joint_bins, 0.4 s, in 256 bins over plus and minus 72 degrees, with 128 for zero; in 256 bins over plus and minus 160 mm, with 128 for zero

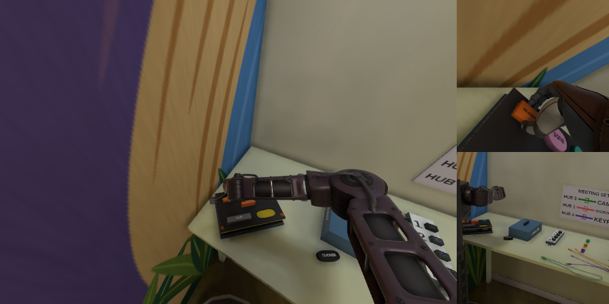R joints 83 7 -111 97 40 -59 83, 475 123 850, 0 0 -100, 89 46 0, 25, tips 12 19 104, 19 57 105, 5 58 105, -9 36 47, -18 35 43. Torso joints 662. Base. Camera 133 23 1392, 73 21 -65, 28 -96 0

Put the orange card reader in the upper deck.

128 128 128 128 128 128 128 95 127 114 131 129 136 129 129 136 130 128 128 128 128 128 128 128 128 128 128
